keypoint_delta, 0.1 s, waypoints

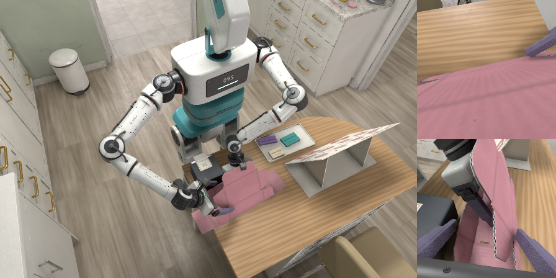R 71 1119 515, 60 71 37, 51 2 -86, 128. L 169 1164 546, 22 86 -46, -90 0 -43, 104. Base. Camera 1183, 1 81 59, 100 -1 0

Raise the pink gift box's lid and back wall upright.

R507519488501500497499500506 L504518496493503504501504509 B500500500
